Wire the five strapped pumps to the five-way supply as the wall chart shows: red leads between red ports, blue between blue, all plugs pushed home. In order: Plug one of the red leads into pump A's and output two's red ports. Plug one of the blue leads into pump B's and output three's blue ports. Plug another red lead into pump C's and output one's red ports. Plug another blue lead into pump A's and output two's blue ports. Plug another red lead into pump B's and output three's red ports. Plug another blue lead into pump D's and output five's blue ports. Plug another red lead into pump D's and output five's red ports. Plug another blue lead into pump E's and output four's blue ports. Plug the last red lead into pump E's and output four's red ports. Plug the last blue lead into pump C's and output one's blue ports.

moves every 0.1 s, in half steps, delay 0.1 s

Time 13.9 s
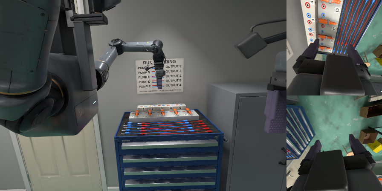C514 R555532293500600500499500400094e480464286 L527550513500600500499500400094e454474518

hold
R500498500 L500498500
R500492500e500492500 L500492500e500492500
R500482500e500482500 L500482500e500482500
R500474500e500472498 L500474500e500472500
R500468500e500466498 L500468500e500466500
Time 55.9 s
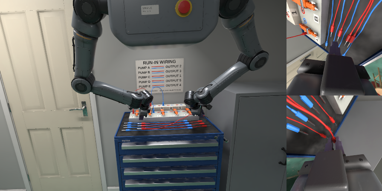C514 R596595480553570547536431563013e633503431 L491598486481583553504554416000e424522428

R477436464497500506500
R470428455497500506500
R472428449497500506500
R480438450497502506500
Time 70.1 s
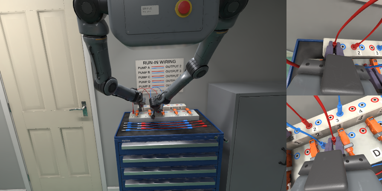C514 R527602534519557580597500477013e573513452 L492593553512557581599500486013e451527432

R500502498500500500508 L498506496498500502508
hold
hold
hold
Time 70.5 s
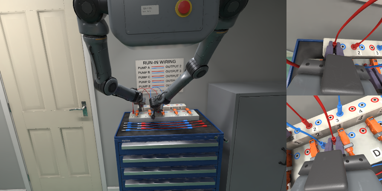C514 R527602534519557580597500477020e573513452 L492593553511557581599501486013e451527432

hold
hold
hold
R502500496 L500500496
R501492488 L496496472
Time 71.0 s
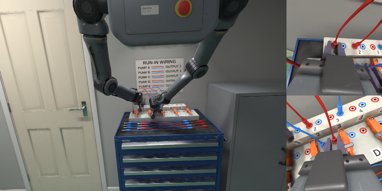C514 R526602534519557580597500477020e573513452 L491594552511558581599501486021e451527432

R498480480 L493494443
R494474471e527488514 L491494423
R493470469 L489490417
R497470470500494500500 L487492413500502504500e452510430
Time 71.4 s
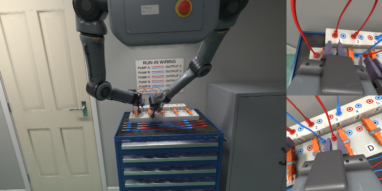C514 R526598529519557580597500477021e578511453 L490592539511558580599501486021e445530422

R505472464498486498500 L486496410497504512500e451504438
R527478464494472495500 L483500420494508526500e460500456
R547486462491456493500 L482506432489514539500
R564492461487446489500 L483512440484518549500
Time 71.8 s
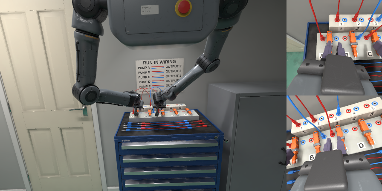C514 R529592520507560580600497493021e591506457 L486591520506563578597515480021e434531408

R564496457481442482500e601426515 L479514446481520553500
R564500455478444476500e586426509 L478514448479522552500
R562502455474446472500e579442495 L476516450476524550500
R560508451471450465500e567456486 L478516450472524548500
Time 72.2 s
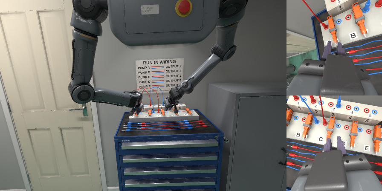C514 R544591511485571568592484536021e613491460 L482594507492574567580545461021e429529409

R556508453469452461500e543458496 L478516452470524546500
R552510452467454459500e515458511 L480514454468524543500
R552514452468456455500e490466523 L478514456464524541500
R551518448466460451500e467478531 L480514456463524539500
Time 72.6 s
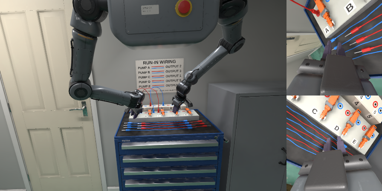C514 R556593500489589545566473570021e623481460 L477598496477582552553555436021e425527415

R547518448464464449500e445492537 L480514456461524537500
R545518450464466447500e424504540 L480514458457524534500
R543522447465468445500e409516536 L480512458455524532500
R537524447467470445500e395528529 L480512458455524530500
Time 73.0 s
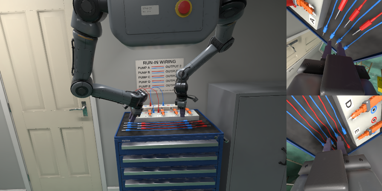C514 R566597488516596521532475591021e613478467 L473601486462587531525542413021e425525421

R531526446466472447500 L481514460455522528500
R524528450468478451500 L483516462456520526500
R518528455474482458500 L487518469460516521500
R509530469482488470500 L492522479473510514500
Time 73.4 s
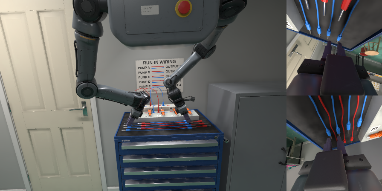C514 R573603477548587505506491599021e591487470 L469604477447584509503513401021e430527422

R504528482489494483500 L497524488485506507500
R503516494 L500516496494502503500
R500506498
hold
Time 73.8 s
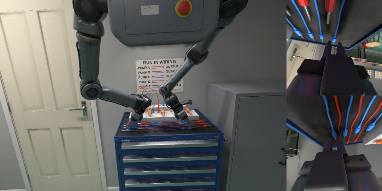C514 R574608473557582501501497600021e579494467 L468608475442582503499502400021e435528422

hold
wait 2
R498514500500498500500 L498514500500498500500
R498526500 L498526500500496500500
R499524494 L500524498
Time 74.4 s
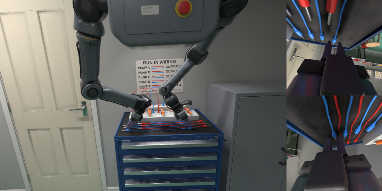C514 R574609473557582502501497600021e578495467 L468609475443582502500502400021e436529421

R501516494 L502516498
R500510496 L500508500
hold
hold
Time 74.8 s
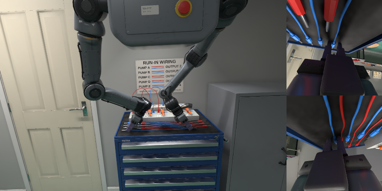C514 R574613472557582502501497600021e577498465 L468613474443582502501502400021e438529421

hold
hold
R500500500500500500479 L500500500502500500479
hold
R500500500
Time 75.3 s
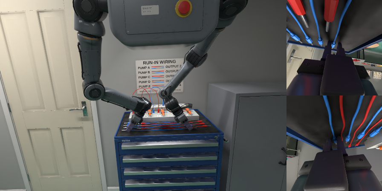C514 R574613472557582502501497600021e577498465 L468613475443582502501503400021e438529421

hold
hold
hold
R500496500 L500498500
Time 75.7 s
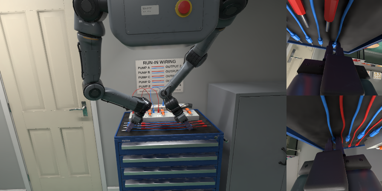C514 R574613472557582502501497600013e577498465 L468613475443582502501503400013e438529421

R500480504501500506500 L500480502504498496500
R501464512503500514500 L501460508513494493500
R502462524508502529500 L500456518529486486500
R499470532510506543500 L500460526544480478500
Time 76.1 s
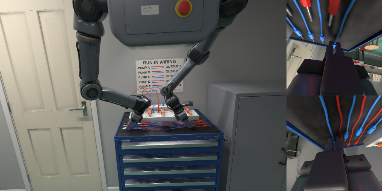C514 R574609473553585503500496600013e583493468 L468609475445583505503508400013e434528421

R496474542512510549500e640450488 L501466530552474474500
R494474548514514551500e635458472 L503468536557468473500
R494474550516516548500e613460466 L505470541559466473500
R490474549516520544500e591468464 L505472541557466473500
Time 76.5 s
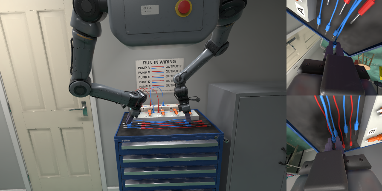C514 R573602482522597509511489599013e610482466 L468600482458586528527542413013e422524422

R488474549515522539500 L506474543553464472500
R488474551513524535500 L510474545549462472500
R482472551513526533500 L516474548545462470500e525498530
R474474548513526533500 L518476550543464468500
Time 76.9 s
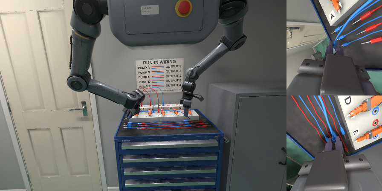C514 R571596493495598519531484594013e626477459 L470594492464578552559562448013e419519431

R466474547513526533500 L524480548541466467500
R459472551513526533500 L532480553539466467500
R453472552515526533500 L542480554533470463500
R447472554517524536500e503516488 L547480554532472461500
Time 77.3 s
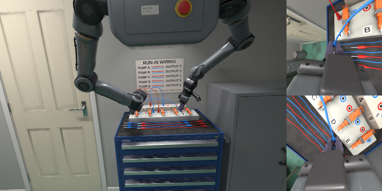C514 R563590504475592531553486584013e632478454 L475589503466568565583554487013e428521433

R443474551521522540500e499522488 L549482554530476458500
R445474555522520542500 L553484557528480456500
R445476559524516542500 L545488556524486456500
R440480567525512538500 L537494557522490460500
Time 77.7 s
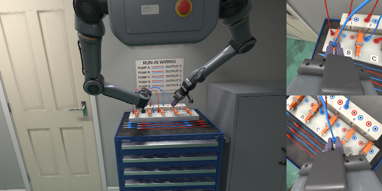C514 R551584516457576549570493571013e632483451 L487585516473561574596524514013e437525430

R429492582518508528500 L519508554514494473500
R417502595511504515500e412540543 L506522547507498487500e513500507
R413506597505502506500e397528549 L497528540503502494500
R420510589e392522543 L493528534500502498500
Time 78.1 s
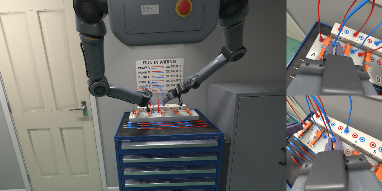C514 R536582534446558561575500566013e619493455 L492587527482557580598501522013e442527430

R433510573e401516534 L496526526
R447508556 L496520520
R471506530 L497510510
hold
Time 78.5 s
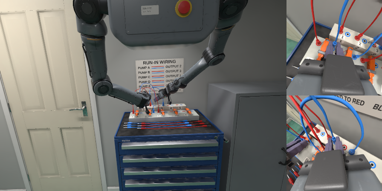C514 R521583551446557562575500566013e598497462 L490592534483557580598500521013e446526432

L502502498
hold
R498500500
hold
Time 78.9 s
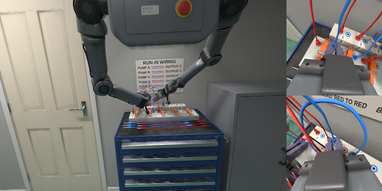C514 R520584552446557562575500566013e596497463 L490593534483557580598500521013e446526432

hold
R500504502500500502500 L500504500500498496500
R498510504 L500510498501496494500
R498518502 L502516498
R498518500 L502518500
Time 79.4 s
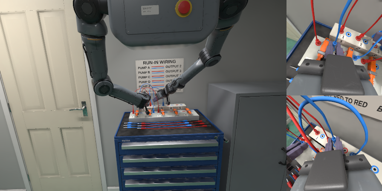C514 R520585553446557562575500566013e594498462 L490594534483557580597498523013e447527431

R502512500 L500512500
hold
hold
hold
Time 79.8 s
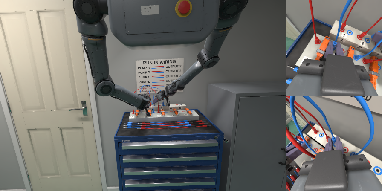C514 R520588553446557562575500566013e592500462 L490596534483557580597497523013e448527431

R500512500498500500500 L500514498498500498500
R502526498 L500526496496500498500
R502534498498500498500 L502532496
R505544494 L503536494
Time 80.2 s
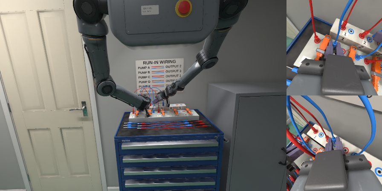C514 R520589553445556562575501566013e590501461 L490599534483558580597497523013e450527431

R505544492494502495500 L503536492494500499500
R507546491491502493500 L503530490
R507538491 L503524490
R507528491 L503522490
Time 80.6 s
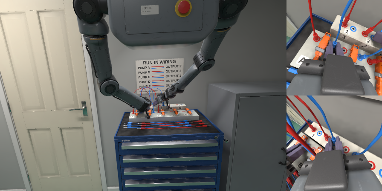C514 R519593553445556562575502566013e586504460 L490602534482557580597497524013e453527431

R505516494496500496500 L501514494494502497500
R502504496498500498500 L500504496498502500500
R502502498 L500502498
hold
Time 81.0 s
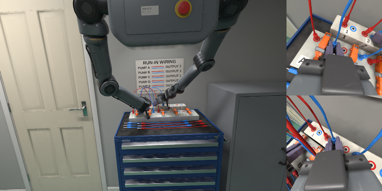C514 R519594553445556562575501566013e586504460 L490602534482557580597497523013e453527431

hold
R502502498498502498515
R502502498498502498505
hold
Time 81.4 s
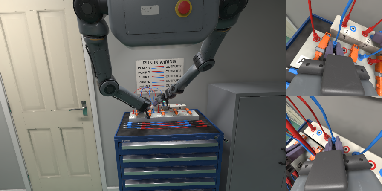C514 R519594553446556562576501565013e585504460 L490602534482558580597497523013e453527432

hold
R502498502
R496492502500498500500
R496490504
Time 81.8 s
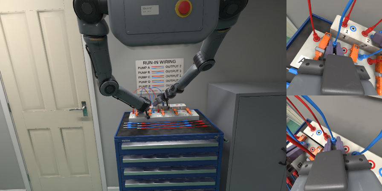C514 R519593553446557562576501565018e586504460 L490602534482558580597497523013e453527432

R498494502500498498500
hold
hold
hold
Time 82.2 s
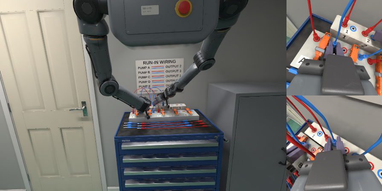C514 R519592553446557561575500566018e586503461 L490602534482558580597498523013e453527432

hold
hold
hold
hold
R500502498
hold
hold
hold
R500500500500500500482
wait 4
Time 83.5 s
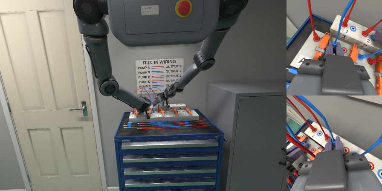C514 R519592553446557561575500566013e586503461 L490602534482557580597498523013e453527432

hold
R502506498
R502512496498500498500
R505518494496500498500
R505524492496500496500
R507526493496502496500
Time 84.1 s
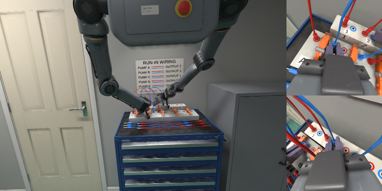C514 R519593553445558561575500567013e585503460 L490602534482558580597498523013e453527431

hold
R505520492
R502510496498500498500
R502504496500500500500
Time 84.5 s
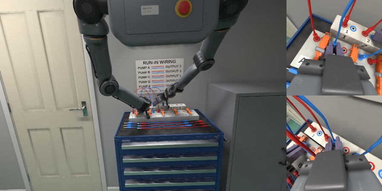C514 R519593553446557561575500566013e586503460 L490602534482558580597498523013e453527431

hold
R500504498
hold
hold
R500500498500500500500
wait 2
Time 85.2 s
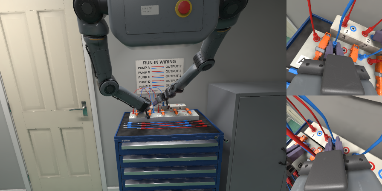C514 R519593553445557562575500566013e586504460 L490602534482558580597498523013e453527432

hold
R500500498500500500514 L500502498500500498515
R500500498500500500508 L500502498500500498508
hold
L502502498498500500500
hold
